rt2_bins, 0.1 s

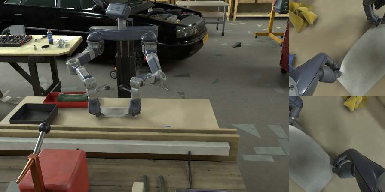R 576 -110 842, -59 -4 -80, 78 20 -59, 0, tips 16 40 125, 23 53 125, 7 52 127, -10 43 56, -22 42 51. L 562 122 841, -59 4 -80, -79 19 59, 0, tips 16 -41 124, 24 -50 126, 6 -48 126, -10 -43 56, -22 -42 51. Base. Camera 2213 287 1744, -90 -5 -43, -5 100 -1

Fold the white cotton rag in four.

0 127 128 129 128 128 128 255 127 121 131 128 132 129 128 133 130 128 127 130 128 128 128 127 128 128 128 128 128 255 127 135 131 130 122 130 129 123 130 128 129 130 128 128 128 128 128 128
